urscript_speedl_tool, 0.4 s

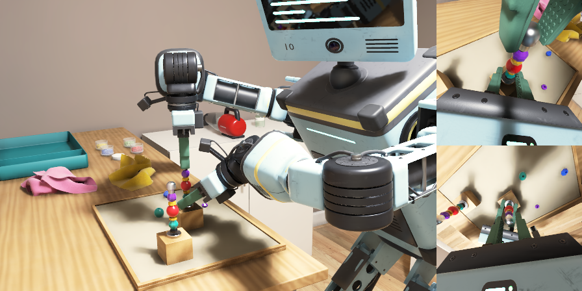R -85 279 948, 0 100 0, -11 0 99, 27. L -83 374 947, -74 58 33, 41 0 91, 29. Base. Camera 445, -1 25 97, 100 3 0

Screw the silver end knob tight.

speedl(in_tool([0.000, 0.001, -0.001, 0.02, 0.00, -1.98]), a=5) # right
rq_move(193) # right
speedl(in_tool([0.000, 0.000, 0.000, 0.00, 0.00, 0.00]), a=5) # left
rq_move(208) # left
set_base([0.000, 0.000, 0.000])
